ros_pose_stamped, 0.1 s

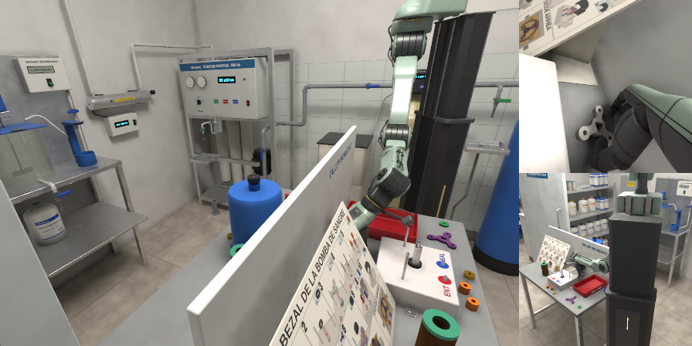R 445 547 21, 3 -15 -99, 97 25 0, 28, tips 22 23 129, 22 89 131, 8 52 89, -13 49 80. Base. Camera 670 1204 576, 4 -92 -38, -100 -3 -5
pose: {position: {x: 0.4448, y: 0.5465, z: 0.0209}, orientation: {x: 0.610, y: 0.788, z: -0.049, w: 0.060}}
gripper: {position: 0.0284}
thumb: {thumb_x: 0.0223, thumb_y: 0.0233, thumb_z: 0.1290}
index: {index_x: 0.0218, index_y: 0.0894, index_z: 0.1306}
middle: {middle_x: 0.0079, middle_y: 0.0520, middle_z: 0.0892}
ring: {ring_x: -0.0130, ring_y: 0.0487, ring_z: 0.0799}
base: {forward: 0.0000, left: 0.0000, turn_left: 0.000}

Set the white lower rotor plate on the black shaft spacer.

pose: {position: {x: 0.4455, y: 0.5469, z: 0.0208}, orientation: {x: 0.610, y: 0.789, z: -0.048, w: 0.061}}
gripper: {position: 0.0289}
thumb: {thumb_x: 0.0222, thumb_y: 0.0231, thumb_z: 0.1286}
index: {index_x: 0.0213, index_y: 0.0896, index_z: 0.1307}
middle: {middle_x: 0.0079, middle_y: 0.0520, middle_z: 0.0893}
ring: {ring_x: -0.0129, ring_y: 0.0487, ring_z: 0.0800}
base: {forward: 0.0001, left: 0.0000, turn_left: -0.001}
